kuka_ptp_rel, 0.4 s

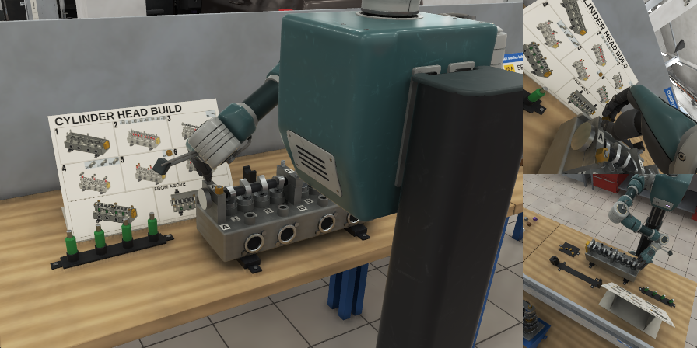R joints 84 5 -117 107 -152 105 -71, 501 57 183, 34 -33 -88, 93 -2 37, 6, tips 16 38 124, 23 57 125, 6 61 125, -10 43 56, -22 42 50. Torso joints 848. Base. Camera -426 442 640, 79 -45 -42, -48 -88 3

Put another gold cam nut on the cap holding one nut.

PTP_REL {A1 -0.15, A2 -5.02, A3 -1.95, A4 -5.22, A5 3.99, A6 4.63, A7 3.22}
GRIP(0.0)
SET_thumb({thumb_x -0.3, thumb_y -1.6, thumb_z 0.6})
SET_torso({t1 2.1})
